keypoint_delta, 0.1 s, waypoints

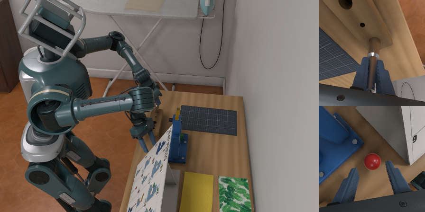R -37 1106 1136, 34 91 -26, -61 0 -80, 49. L -6 1075 1428, 33 91 25, -61 0 79, 13. Base. Camera 1173, 0 61 79, 100 -1 0

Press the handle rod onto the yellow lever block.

R499500500501500500503500499 L503482497506501487489501508 B500500500
